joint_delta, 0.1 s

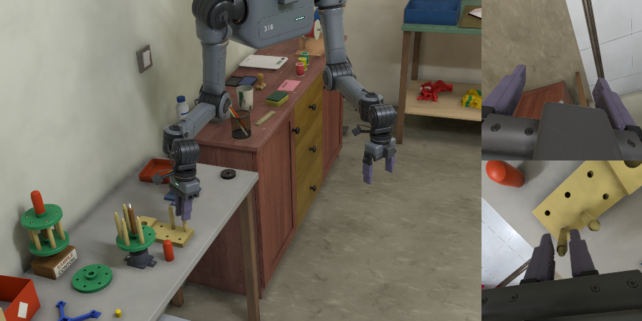R joints -14 -6 60 108 -51 -86 -97, 197 -530 86, 0 -18 -98, -100 1 0, 24. L joints 10 -5 -23 84 -2 -95 25, 459 61 98, 0 0 -100, 0 -100 0, 94. Torso joints 548. Base. Camera 1514 -1219 1092, -71 50 -49, 60 79 -7

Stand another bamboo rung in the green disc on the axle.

R500500499500500500500476 B500500500
